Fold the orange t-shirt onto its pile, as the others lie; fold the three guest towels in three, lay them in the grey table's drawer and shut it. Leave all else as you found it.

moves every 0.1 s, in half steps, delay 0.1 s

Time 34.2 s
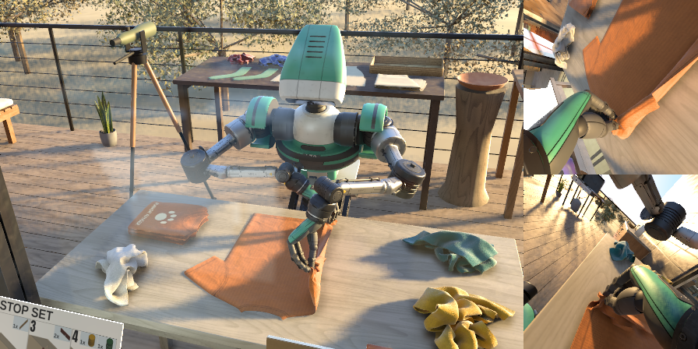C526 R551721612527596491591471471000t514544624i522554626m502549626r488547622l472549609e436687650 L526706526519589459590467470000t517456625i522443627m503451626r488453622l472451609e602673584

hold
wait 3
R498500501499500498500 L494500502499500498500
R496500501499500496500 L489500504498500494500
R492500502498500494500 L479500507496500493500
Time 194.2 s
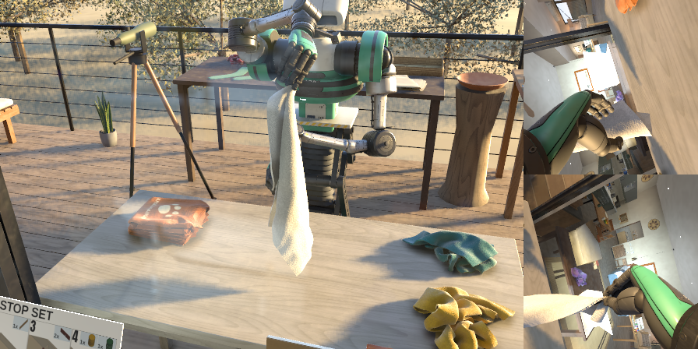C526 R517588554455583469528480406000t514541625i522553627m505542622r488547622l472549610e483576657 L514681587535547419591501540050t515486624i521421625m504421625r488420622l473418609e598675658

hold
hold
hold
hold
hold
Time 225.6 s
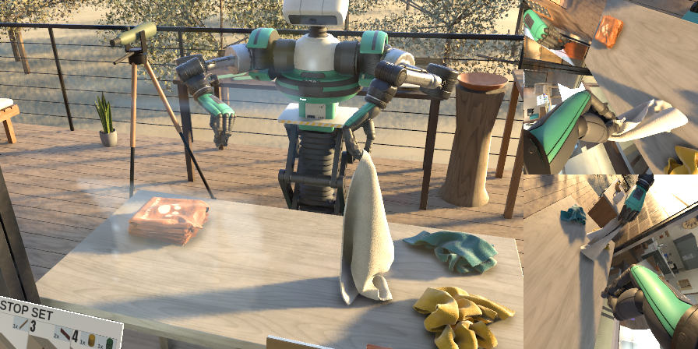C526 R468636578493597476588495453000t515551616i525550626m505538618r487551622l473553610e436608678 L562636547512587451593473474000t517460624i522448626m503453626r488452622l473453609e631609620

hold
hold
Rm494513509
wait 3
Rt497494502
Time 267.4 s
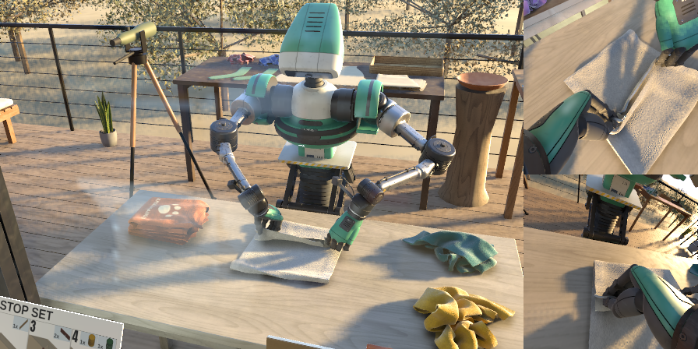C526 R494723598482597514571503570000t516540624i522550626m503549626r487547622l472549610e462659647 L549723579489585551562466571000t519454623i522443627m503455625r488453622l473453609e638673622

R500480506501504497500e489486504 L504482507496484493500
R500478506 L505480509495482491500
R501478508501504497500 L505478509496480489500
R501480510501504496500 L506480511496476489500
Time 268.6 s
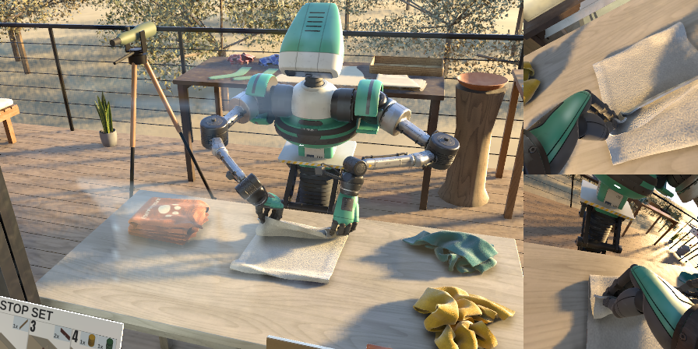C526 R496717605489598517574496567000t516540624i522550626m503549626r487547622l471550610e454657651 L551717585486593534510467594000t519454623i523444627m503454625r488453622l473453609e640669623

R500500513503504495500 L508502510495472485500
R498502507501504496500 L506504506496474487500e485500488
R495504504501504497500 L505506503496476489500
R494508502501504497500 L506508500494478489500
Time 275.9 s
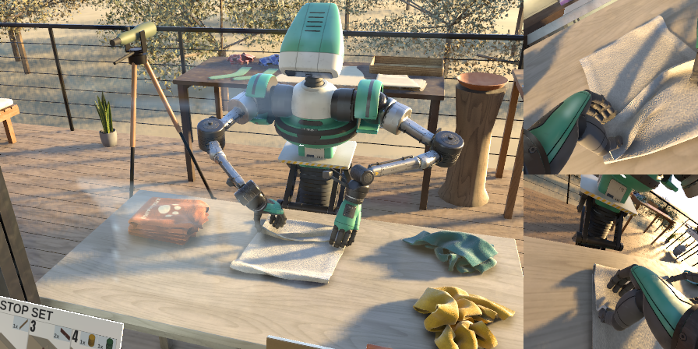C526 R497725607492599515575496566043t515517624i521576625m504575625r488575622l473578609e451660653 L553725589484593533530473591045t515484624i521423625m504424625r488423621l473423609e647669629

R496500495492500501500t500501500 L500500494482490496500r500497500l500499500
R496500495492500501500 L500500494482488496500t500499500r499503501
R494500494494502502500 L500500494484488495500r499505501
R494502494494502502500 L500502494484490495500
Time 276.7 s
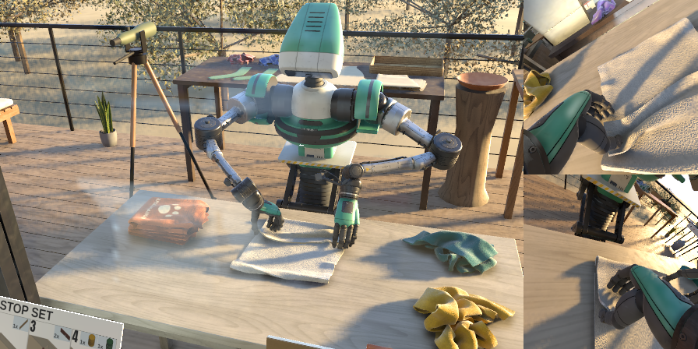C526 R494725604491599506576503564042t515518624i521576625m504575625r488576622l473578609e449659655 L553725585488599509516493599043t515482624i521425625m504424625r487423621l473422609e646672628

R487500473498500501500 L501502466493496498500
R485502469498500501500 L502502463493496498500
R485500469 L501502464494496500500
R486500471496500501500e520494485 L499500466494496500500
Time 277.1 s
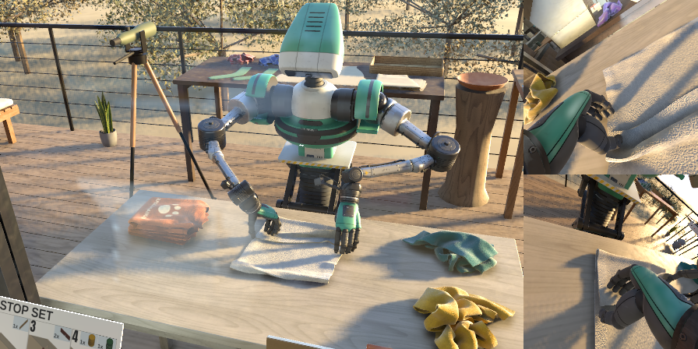C526 R491726597491599505576504564042t515518624i521576625m504575625r488576622l473578609e454660651 L553726576489599503512498599042t515482624i521425625m504424625r487424621l473422609e643673627

R487498473496502499500e515492489 L499500471493498498500e490498489
R488498477496512499500 L496498476493504498500
R489494479497524497500 L493496479493510498500
R487490481497532497500 L492492482492514496500
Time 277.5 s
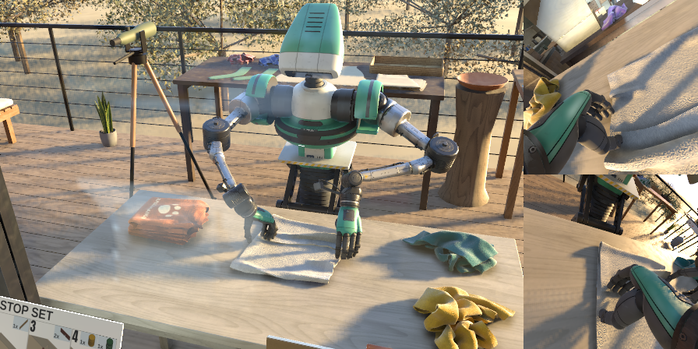C526 R489726591491600503580505559042t515518624i521576625m504575625r488576622l473578609e456659650 L553726570490600499513502599043t515482624i521425625m504424625r487424621l473422609e641673625

R488486483497534497500 L494486481492516496500
R490482484496534495500 L492480484493518498500
R490478484496536495500 L493476485493518498500
R491472486496536495500 L493472485492518496500
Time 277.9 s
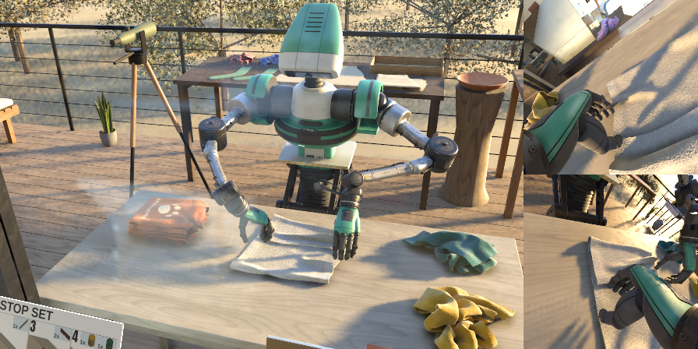C526 R487723588494600503591504540042t515518624i521576625m504575625r488576622l473578609e452659652 L551723567492600495524506597042t515482624i521425625m504424625r487424621l473422609e641672624

R491468486496536495500e469484521 L493470485492518496500
R492466488496534495500 L492468488493518498500
R492466488497532497500 L493466492493518498500
R493472492497528497500 L494468494493514498500
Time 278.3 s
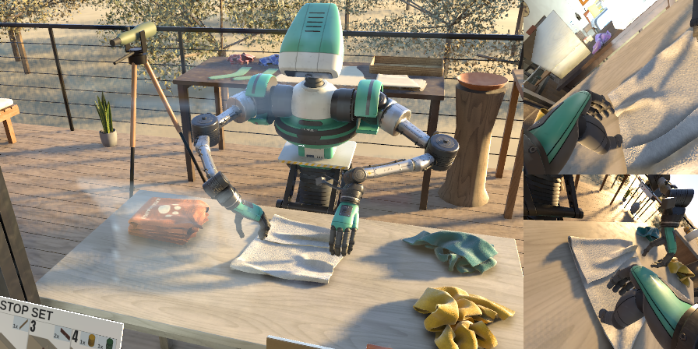C526 R485716585498600501599502515042t515518624i521576625m504575625r488576622l473578609e446656657 L550717563494599491537511592042t515482624i521425625m504424625r487424621l473422609e641670624

R496474493497524497500 L494474496496512499500
R496480495497518499500 L494480496497508499500
R497486497497512499500 L497486497497506499500
L499492498
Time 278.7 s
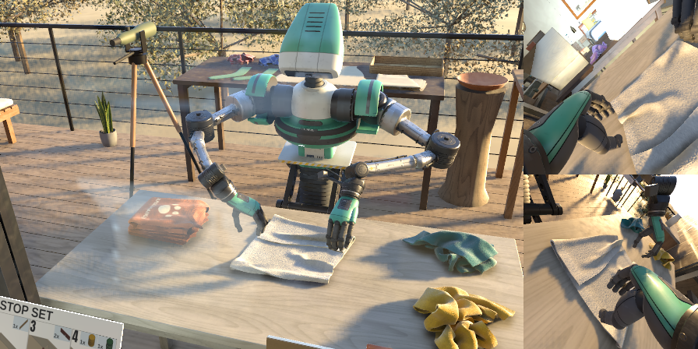C526 R484711583500600500600500496042t515518624i521576625m504575625r488576622l473578609e441654661 L548711562494599488546513588042t515482624i521425625m504424625r487424621l473422609e642668623

hold
hold
L501500502
hold
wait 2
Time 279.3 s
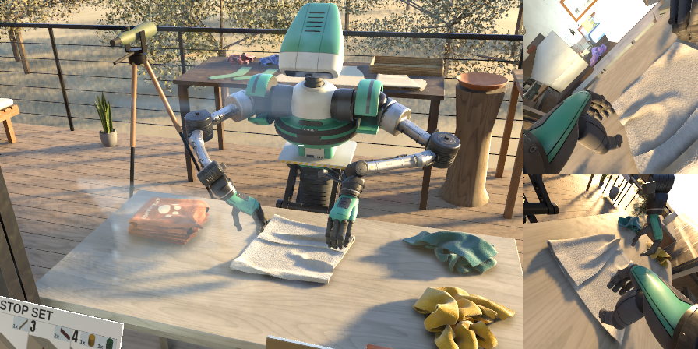C526 R484711583500600499600500495042t515518624i521576625m504575625r488576622l473578609e440654661 L548711562494599487546514587042t515482624i521425625m504424625r487424621l473422609e642668623

R501500502 L500500500
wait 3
L503498508502500499500
L507498515504502499500
L511498521506504498500
L515496531507504496500
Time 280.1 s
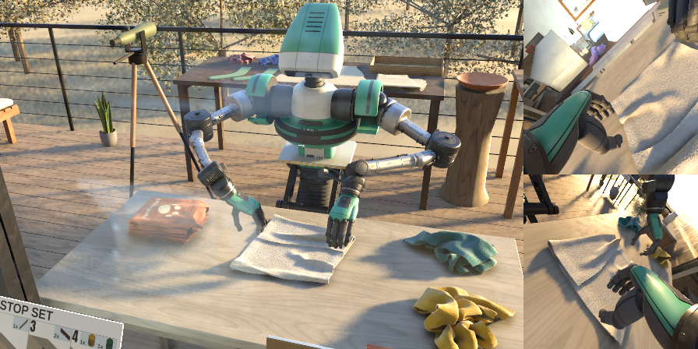C526 R484711583500600499600500495042t515518624i521576625m504575625r488576622l473578609e440654661 L549711564495599489547512587042t515482624i521425625m504424625r487424621l473422609e643667624

L518496540509504495500
L522496545510506492500
L520498548512508492500
L520498548512508492500
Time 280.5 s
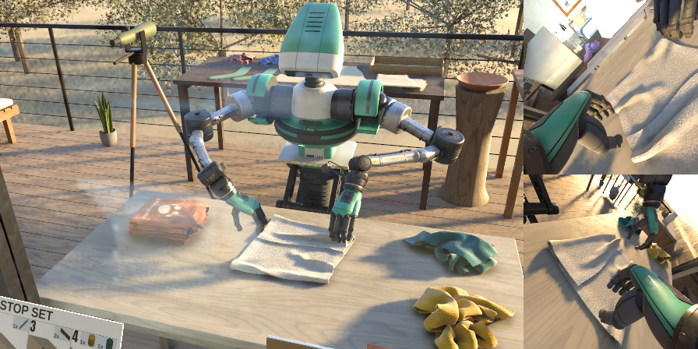C526 R484711583500600499600500495042t515518624i521576625m504575625r488576622l473578609e440654661 L554710573499600496551504586042t515482624i521425625m504424625r487424621l473422609e647664627

L518498549513506494500
L517500549515506493500
L516506554512506492500
L517512558510506492500
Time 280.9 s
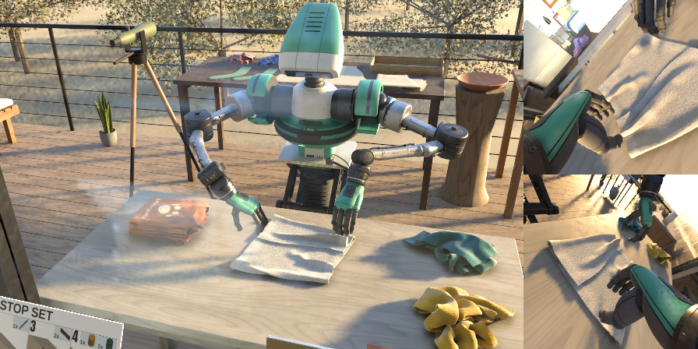C526 R484711583500600499600500495042t515518624i521576625m504575625r488576622l473578609e440654661 L557710582503600504555495584042t515482624i521425625m504424625r487424621l473422609e650663629

L517518558511506494500
L515524552513506494500
L510530537511506494500
L505534521509504495500e499500498
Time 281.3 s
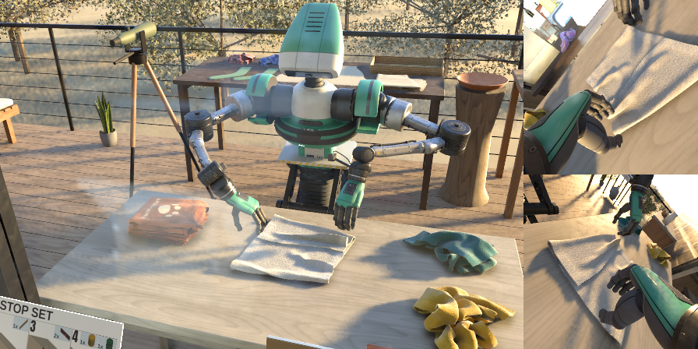C526 R484711583500600499600500495042t515518624i521576625m504575625r488576622l473578609e440654661 L561714594508599511558486580042t515482624i521425625m504424625r487424621l473422609e653661633

L501536510505502496500
L501534502
L500528500
L501520502
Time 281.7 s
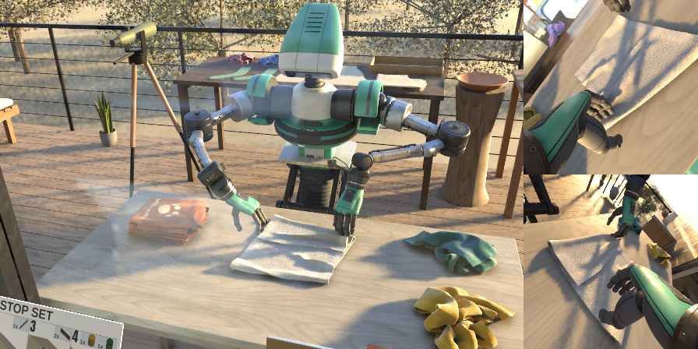C526 R484711583500600499600500495042t515518624i521576625m504575625r488576622l473578609e440655661 L562721597511598515559481578042t515482624i521425625m504424625r487424621l473422609e653662632

L500510500
hold
hold
hold
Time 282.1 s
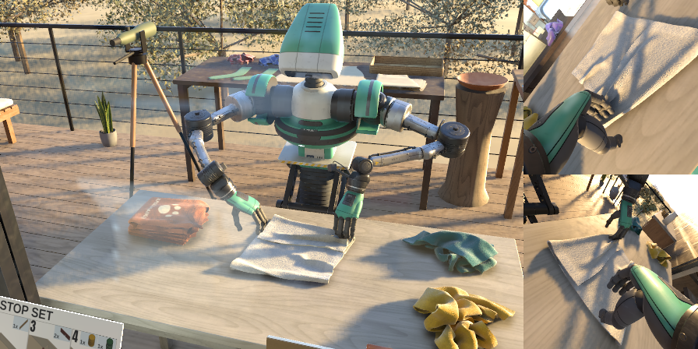C526 R484711583500600499600500495042t515518624i521576625m504575625r488576622l473578609e440655661 L562724597511598515559481578042t515482624i521425625m504424625r487424621l473422609e653663632

hold
L501500502
L501502502
hold
L500502500
L500504500
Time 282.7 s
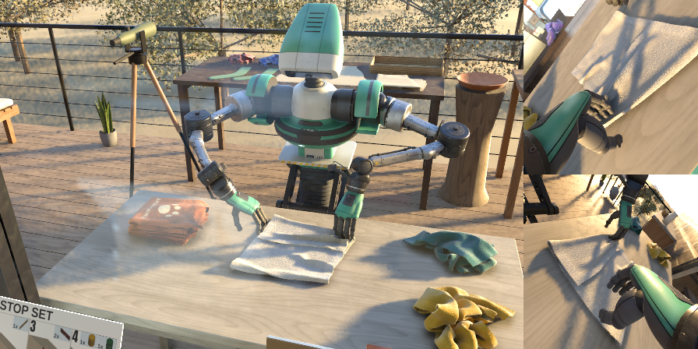C526 R484711583500600499600500495042t515518624i521576625m504575625r488576622l473578609e440655661 L562725598511598515559481578042t515482624i521425625m504424625r487424621l473422609e653663633

Lm500501500
L501502502
hold
Lm500500501
Li500500501
hold
L500502500
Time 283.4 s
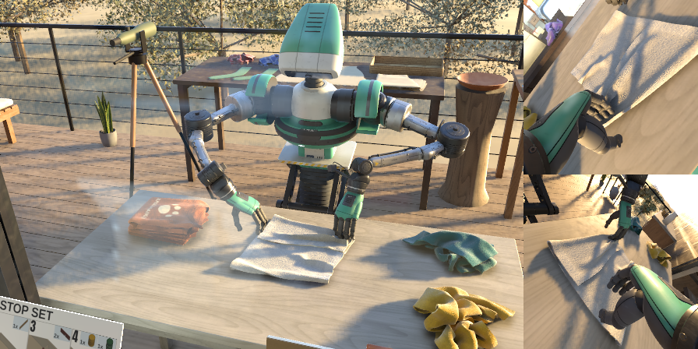C526 R484711583500600499600500495042t515518624i521576625m504575625r488576622l473578609e440655661 L562725598511598515559481578042t515482624i521425626m504425626r487424621l473422609e653663633

L501502502
L500502506
L500500513
L500500519
L499500523i501500499
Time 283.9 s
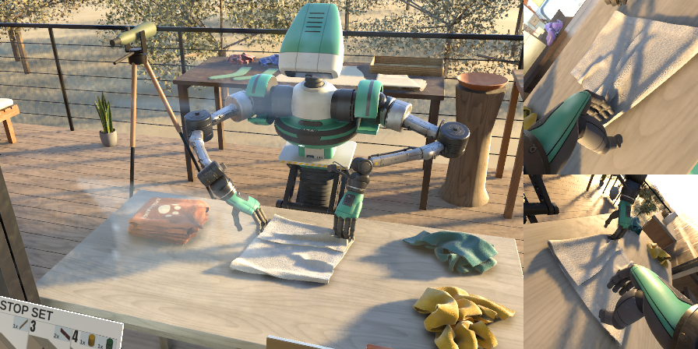C526 R484711583500600499600500495042t515518624i521576625m504575625r488576622l473578609e440655661 L562725599511598515559481579042t515482624i521425626m504425626r487424621l473422609e653663633

L498500524
L498500524m500499499
L500500525
L500498525
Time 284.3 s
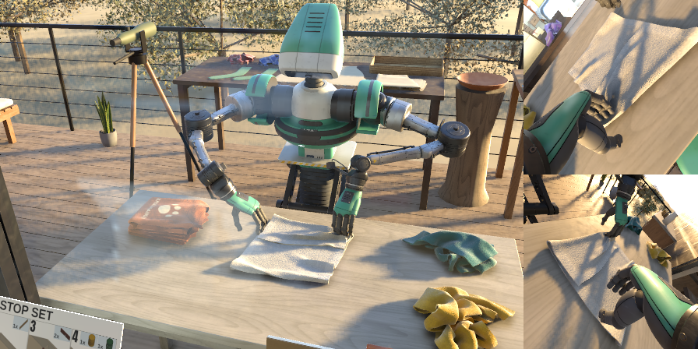C526 R484711583500600499600500495042t515518624i521576625m504575625r488576622l473578609e440655661 L561725603511598515559481579042t515482624i522425625m504425625r487424621l473422609e654663634

L498498526
L498500524
L499500523i499500500
L498500520m499500501
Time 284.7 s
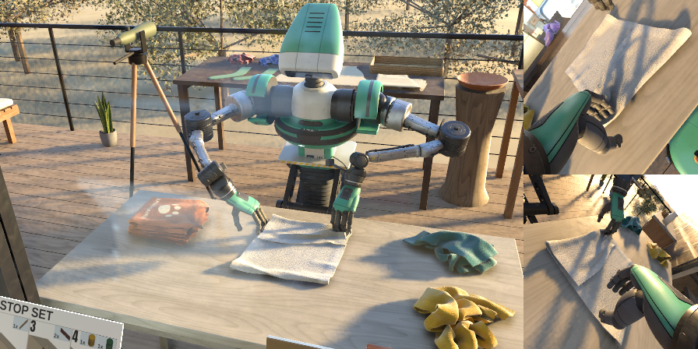C526 R484711583500600499600500495042t515518624i521576625m504575625r488576622l473578609e440655661 L561725609511598515559481579042t515482624i522424625m504424625r487424621l473422609e654663635

L498500513i499500501
L499500509
Li500501500
Lm501501500
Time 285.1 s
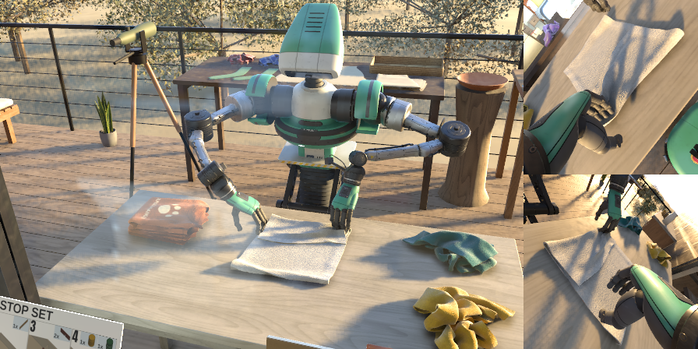C526 R484711583500600499600500495042t515518624i521576625m504575625r488576622l473578609e440655661 L561725612511598515559481579043t515482624i520424626m503424626r487424621l473422609e654663635

hold
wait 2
L500492500t500506500i501495500m500494500r500495500l500495500
L500482500t500509500i501490500m500489500r500491500l500493500
L499472498
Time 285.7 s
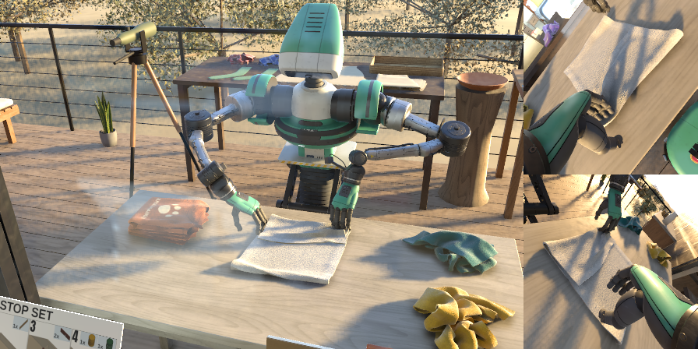C526 R484711583500600499600500495042t515518624i521576625m504575625r488576622l473578609e440655661 L561724612511598515559481578048t515485624i521422625m504422626r487421621l473419609e655663635

L498466494i500496500m500496500r500496500
L497468491498498501500l500498500
L497476486497496503500l500498500
L496484482493492504500
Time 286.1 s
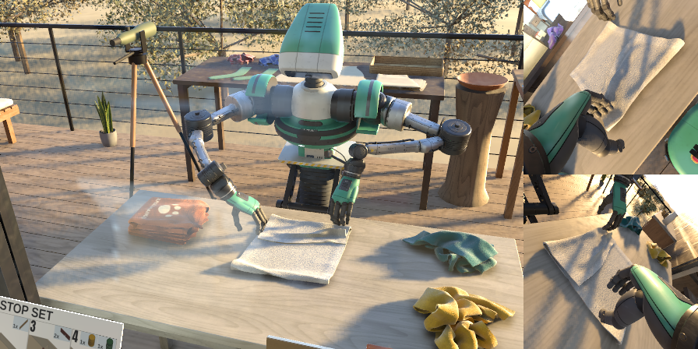C526 R484711583500600499600500495042t515518624i521576625m504575625r488576622l473578609e440655661 L560717610510598514558483579060t515491624i521416625m504415626r487415621l473414609e655661635

L495490479491488505500
L494492475488486508500
L494494470488486508500
L493496466487486506500
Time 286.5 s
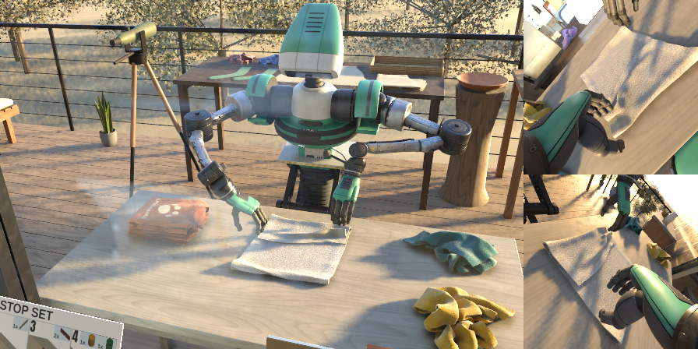C526 R484711583500600499600500495042t515518624i521576625m504575625r488576622l473578609e440655661 L559715604504600507551492586060t515491624i521416625m504415626r487415621l473413609e654662634

L490498465489486506500
L492498471491490505500
L495498479495494504500
hold
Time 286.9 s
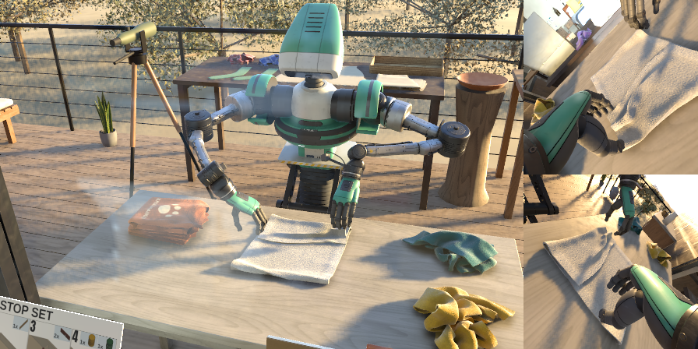C526 R484711583500600499600500495042t515518624i521576625m504575625r488576622l473578609e440655661 L557715598500600501544499590060t515491624i521416625m504415626r487415621l473413609e653663633

L499500496
L500500500498500501500
hold
hold
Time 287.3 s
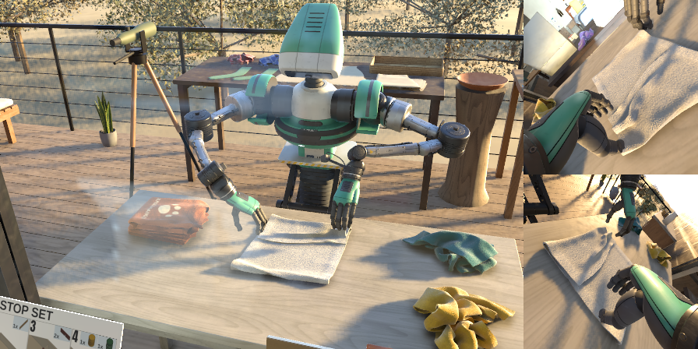C526 R484711583500600499600500495042t515518624i521576625m504575625r488576622l473578609e440655661 L557715597500600500544500590060t515491624i521416625m504415626r487415621l473413609e653663633

L501520502
L500542500
L498552501
L498548501
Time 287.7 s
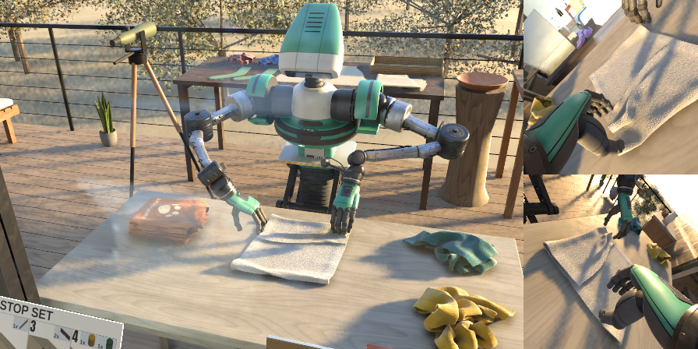C526 R484711583500600499600500495042t515518624i521576625m504575625r488576622l473578609e440655661 L557721597500600500544500590060t515491624i521416625m504415626r487415621l473413609e653665633

L500528500
L500508500
hold
hold
hold
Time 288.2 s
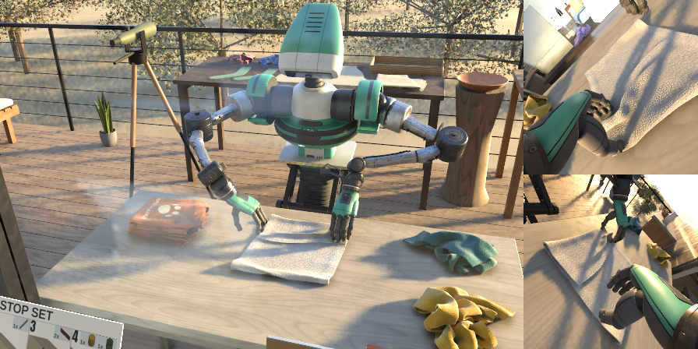C526 R484711583500600499600500495042t515518624i521576625m504575625r488576622l473578609e440655661 L557726597500600500544500590060t515491624i521416625m504415625r487415621l473413609e652667633

Lm500501499
L500502500
L500504500
Lt500499500
L501504502
hold
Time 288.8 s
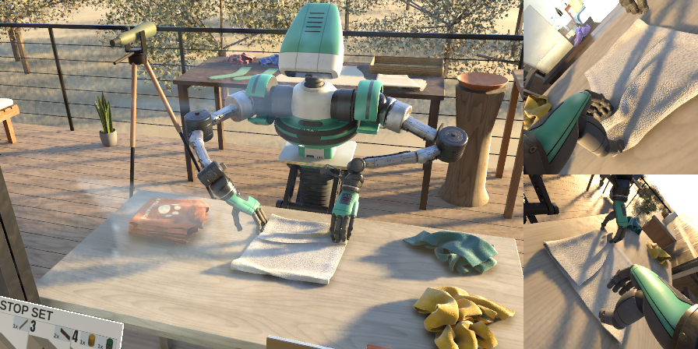C526 R484711583500600499600500495042t515518624i521576625m504575625r488576622l473578609e440655661 L557727597500600500544500590060t515491624i521416625m504416625r487415621l473413609e652668633

Li499500500m500500501
hold
L500504500
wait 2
Lt500502500i500497500m500497500r500497500l500497500
L499502498t500509500i500491500m500490500r500492500l500493499
L499504496t500516500i500483499m501483500r500487500l500490497
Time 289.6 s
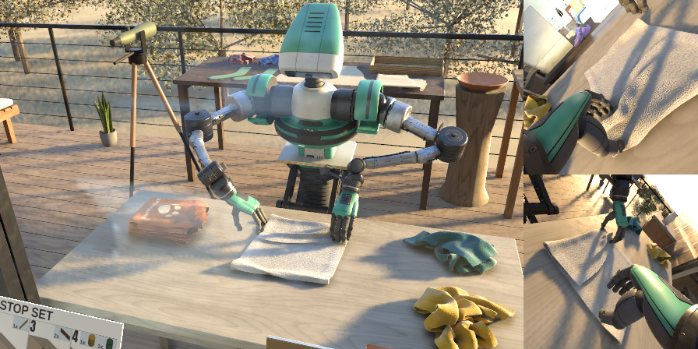C526 R484711583500600499600500495042t515518624i521576625m504575625r488576622l473578609e440655661 L557727597500600500544500590062t515492624i521415625m504415625r487414621l473411609e652668633

L498504494t500522497i500478497m501476499r500487500l500490495
L497502492t500519496i500481496m501476498r500488500
L497502492t500507498i500488496m500482497l499493497
L496502493t500500501i500498500m500489498r500494500l499494497
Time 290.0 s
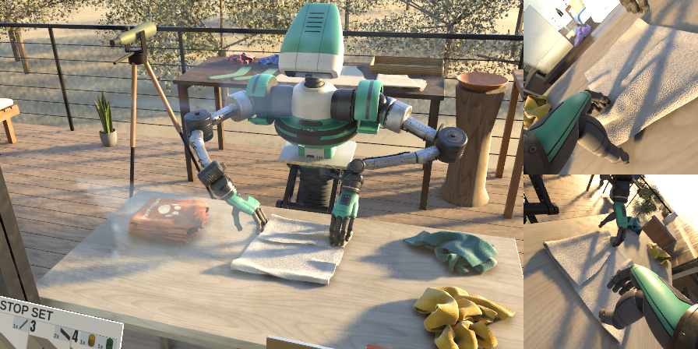C526 R484711583500600499600500495042t515518624i521576625m504575625r488576622l473578609e440655661 L556727596500600500544500590096t515513622i521393623m505392625r487399622l473403606e652668633

L496502495i500504502m500496499l499494497
L496502495m500500501
L498502494t500498501i500505502m499503501
L497502492m499505501
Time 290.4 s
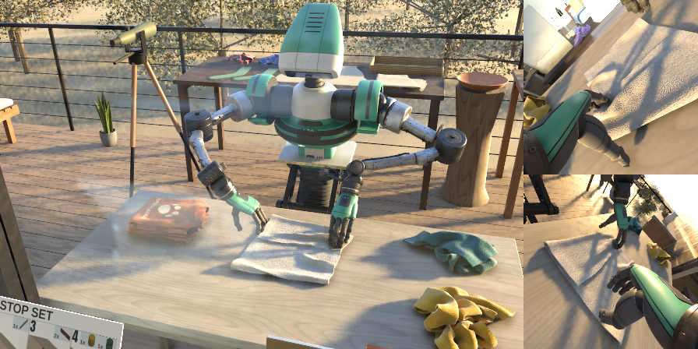C526 R484711583500600499600500495042t515518624i521576625m504575625r488576622l473578609e440655661 L556727595500600500544500590096t515513623i521392623m505384624r487393622l472396602e651669632

L497504492i501503501m499505501
L498504494m499505501
L498504494m499505501
L498504494m499505501
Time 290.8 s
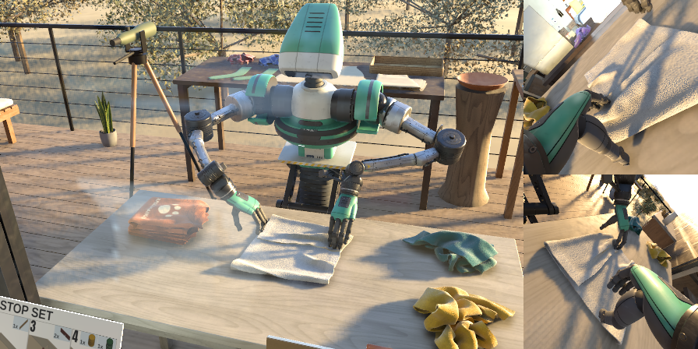C526 R484711583500600499600500495042t515518624i521576625m504575625r488576622l473578609e440655661 L555727594499600499544501590096t515512623i521396625m504389624r487393622l472396602e650669632

L498504494m499505501
L498504494m499505501
Li500498499
hold
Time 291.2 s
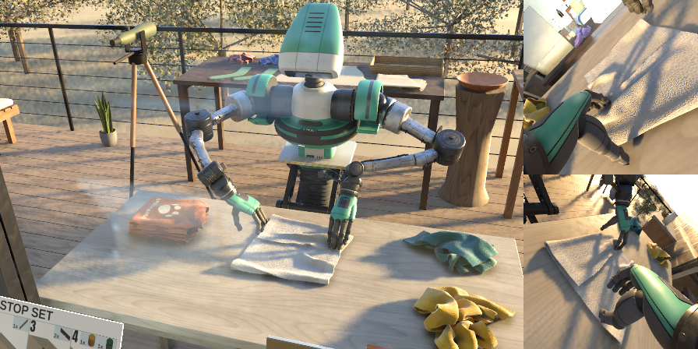C526 R484711583500600499600500495042t515518624i521576625m504575625r488576622l473578609e440655661 L554727592499600499544501590096t515512623i521397625m504393625r487393622l472396602e650670631

Li500497499m499503501
Li500497499
hold
Li500499500
Li500501500m499503501
Li500503501
Li500503501
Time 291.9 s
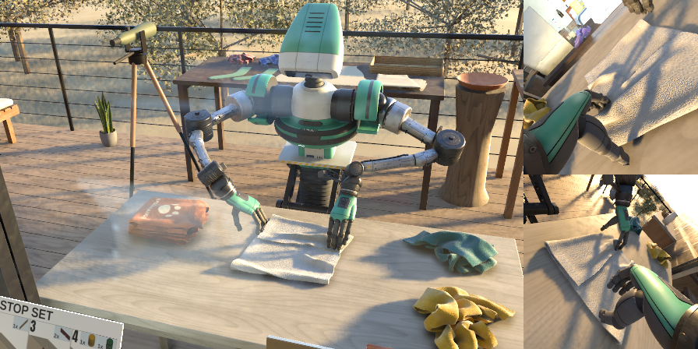C526 R484711583500600499600500495042t515518624i521576625m504575625r488576622l473578609e440655661 L554727592499600499544501590096t515512623i521396624m504394625r487393622l472396602e650670631

Li500504501m500502501
Li500505501
hold
Li499505501m499501501
R502500499500502500500t500504500i500496500m500496500r500496500l500496500 Lt500495501i500509501m500506500r500506500l500504502
R503500501500506500500t500509499m500498500 L503502501t500489501i500513501m500511500r500511500l500508504
R503500503500512500500t500501500i500499500r500498500 L503498501t500488501i500513500m500512500r500512500l500508504
R504500507499516498500t500505500i500497500m500499500r500499500 L501494502t500487500i500512500m500512500r500512500
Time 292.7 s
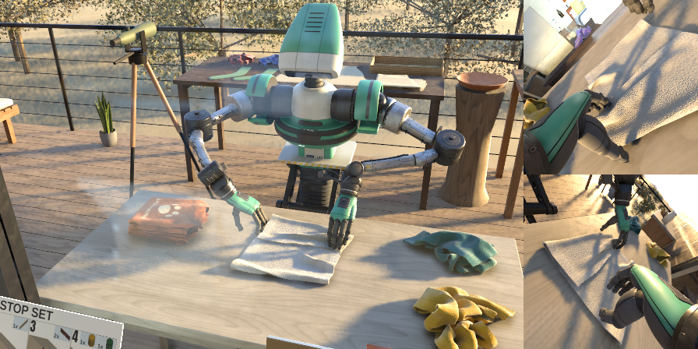C526 R484711583500600499600500493036t515522624i521573625m504573625r488573622l473575609e440655662 L554727592499600499544501590090t515507624i521405625m504399625r487399622l472400605e650670631

R506498511497520499500t501516496i500491498m500495499e479492524 L501490502t500488500i500511500m500512500r500512500l500506503
R508498512497522499500t500502500i500499500m500499500e477490527 L500486500t500488500i500512500m500512500r500512500l500508503
R511498513497528497500t500495501e474490530 L500484500t500487500i500512500m500512500r500512500l500509502
R511502515497534497500t499490502m500501501 L500484500t500489500i500505500m500512500r500512500l500512501
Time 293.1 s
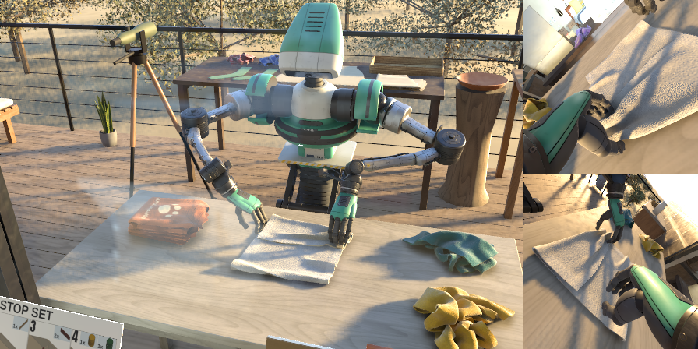C526 R485710585501600498598499479021t516532622i521567624m504570624r488572622l473574609e436653666 L554725592500600500544500590059t515491624i521420626m504415625r487415622l472409608e650669631

R512500517497536497500 L499482498t500490500i500505500m500510500r500505500l500511500
R515498520497536497500 L499480498t501488498i500509498m500503499r500507500l500512500
R515498520497538497500 L499482498t500501500i500502500m500501500r500502500l500499500
R515500520497538497500 L499486498t500502500i500499500r500503500l500502500
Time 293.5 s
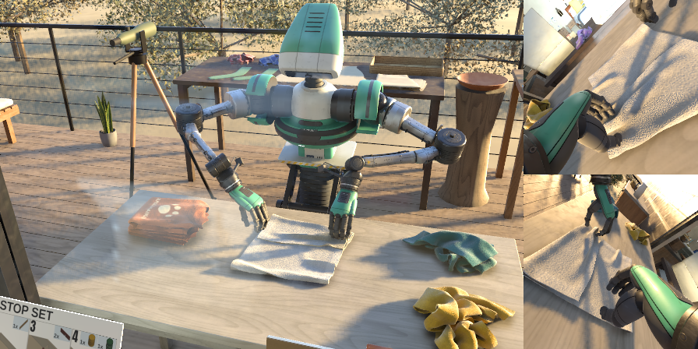C526 R488711588502600496589496454033t515523624i521571625m504571625r488572622l473574609e430651674 L554721592500600500544500590034t515477624i521429625m504427625r487425622l473423610e650668631

R515500520497538497500 L499488498t501489498i500505500m500505500r500506500l500506499
R516500522497540497500e487474525 L500492500498502501500t500499500i500499500m500502500r500501500l500500499
R518502523497540497500 L500492500496504501500t500495500i500502500m500502500l500501500
R519502525497538497500 L501494497497504503500t499506501i500496500m500499500l500499500
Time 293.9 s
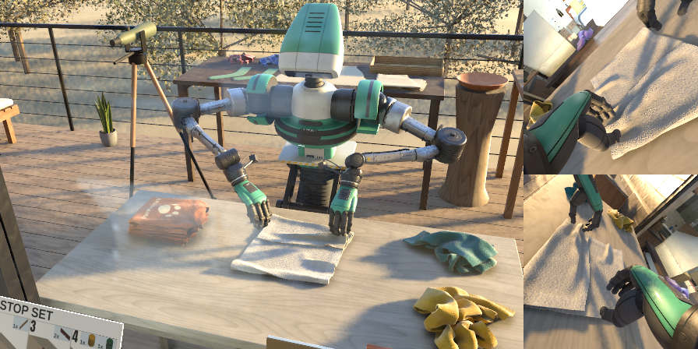C526 R492711593502600492569493428033t515523624i521571625m504571625r488572622l473574609e426646681 L554719591499600499545501589028t516473623i521431625m504429625r487430622l473426609e650666631

R519504525497538497500 L501494496495502504500i500498500l500501500
R518502523497540497500 L502494493494504502500
R520504523497540497500 L504494492494504502500
R520504523497538497500 L503496491495504504500
